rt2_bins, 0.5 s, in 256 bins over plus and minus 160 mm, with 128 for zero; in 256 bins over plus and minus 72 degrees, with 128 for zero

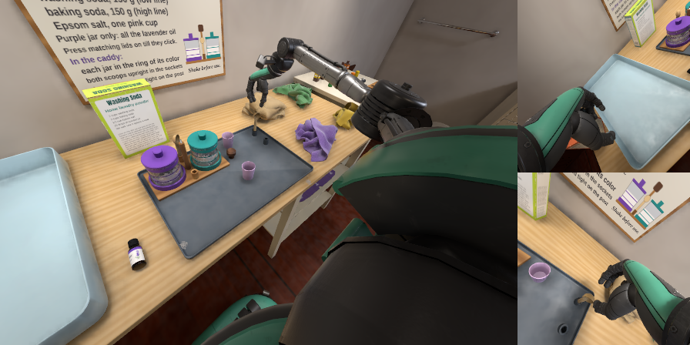R 610 -525 162, -1 1 -100, 100 4 -1, 32, tips 15 23 124, 24 70 125, 6 71 126, -10 40 66, -22 39 59. L 407 386 298, -1 -1 -100, -97 26 1, 29, tips 15 -17 124, 15 -78 125, 6 -44 74, -10 -40 66, -22 -39 59. Base. Head -42 42. Camera 116 -56 494, 46 -50 -73, -66 -74 8

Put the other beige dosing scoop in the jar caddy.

0 126 127 94 127 127 128 169 128 128 128 128 128 128 128 128 128 128 128 128 128 128 128 128 128 128 128 128 128 178 128 128 128 128 128 128 128 128 128 128 128 128 128 128 128 128 128 128 128 128
